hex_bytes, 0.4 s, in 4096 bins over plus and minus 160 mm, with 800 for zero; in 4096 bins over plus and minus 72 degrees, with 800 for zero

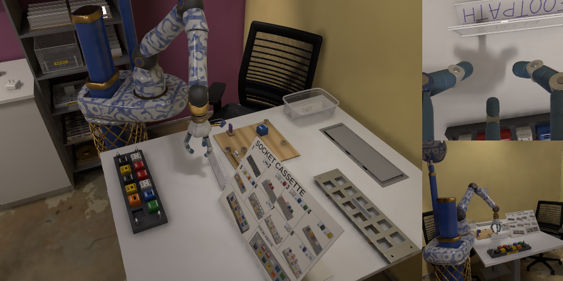R -56 852 966, 0 100 0, -34 0 -94, 54, tips 0 -35 147, 30 18 147, -30 18 147. Base. Camera 962, -1 64 77, 100 2 0

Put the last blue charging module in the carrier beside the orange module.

AEB3147EF7FE8057E39EA800800800800800800800800800800800800
